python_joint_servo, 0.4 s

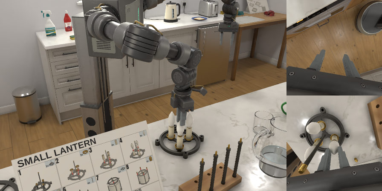R joints 96 49 -117 115 -67 -5 -63, 445 -342 146, -1 0 -100, 60 -80 -1, 20. L joints 109 39 -120 78 -76 18 -136, 589 402 271, 0 0 -100, -99 -13 0, 50. Torso joints 926. Base. Camera 582 -1282 759, -27 84 -46, 96 29 -2
right.servo_j([1.670, 0.854, -2.050, 1.998, -1.176, -0.092, -1.101])
right.gripper.move(0.020)
left.servo_j([1.906, 0.689, -2.098, 1.364, -1.323, 0.313, -2.370])
left.gripper.move(0.050)
torso.move(0.926)
base.move(0.000, 0.000, 0.000)

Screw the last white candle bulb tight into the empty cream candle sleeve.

right.servo_j([1.634, 0.869, -1.999, 1.998, -1.199, -0.108, -0.197])
right.gripper.move(0.016)
left.servo_j([1.904, 0.689, -2.098, 1.362, -1.322, 0.313, -2.372])
